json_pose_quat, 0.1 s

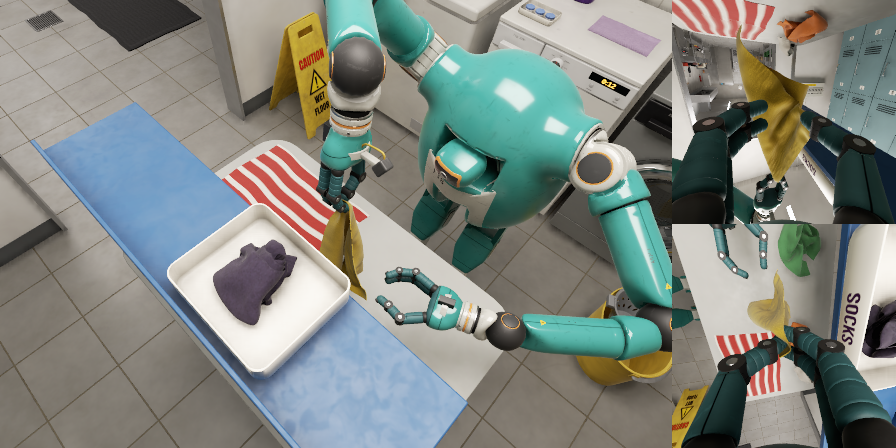R 528 -41 1238, 18 9 -98, 98 -1 18, 0, tips 0 -4 145, 12 0 146, -12 0 146. L 496 74 1013, 35 -93 -10, 94 35 0, 36, tips 0 27 146, 12 -26 147, -12 -26 146. Base. Camera 845 239 1809, -41 -37 -83, -70 72 2
{"right": {"position": [0.528, -0.041, 1.238], "rotation": [0.031, 0.703, 0.704, 0.098], "gripper": 0.000, "thumb": [0.000, -0.004, 0.145], "index": [0.012, 0.000, 0.146], "middle": [-0.012, 0.000, 0.146]}, "left": {"position": [0.496, 0.074, 1.013], "rotation": [0.553, 0.423, 0.608, -0.381], "gripper": 0.036, "thumb": [0.000, 0.027, 0.146], "index": [0.012, -0.026, 0.147], "middle": [-0.012, -0.026, 0.146]}, "base": [0.000, 0.000, 0.000]}

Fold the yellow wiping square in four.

{"right": {"rotation": [0.031, 0.703, 0.704, 0.097], "thumb": [0.000, 0.026, 0.123], "index": [0.012, -0.022, 0.131], "middle": [-0.012, -0.025, 0.131]}, "left": {"middle": [-0.012, -0.027, 0.147]}}
